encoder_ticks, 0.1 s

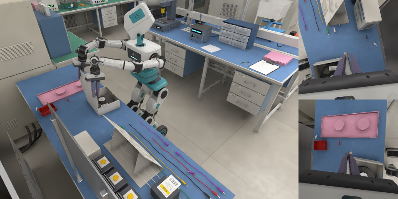R joints 110 4 -96 44 88 -100 -46, 633 -122 1037, 22 -23 -95, -97 8 -24, 9. L joints 106 14 -89 46 81 -98 -64, 661 200 1037, 26 19 -95, 97 -9 24, 19. Torso joints 291. Base. Camera 1107 1333 1909, -51 -60 -62, -76 65 0
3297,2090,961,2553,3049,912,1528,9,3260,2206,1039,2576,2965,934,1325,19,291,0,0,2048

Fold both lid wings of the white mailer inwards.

3313,2139,948,2671,3078,913,1597,0,3260,2264,1045,2695,2973,919,1384,0,291,0,0,2048
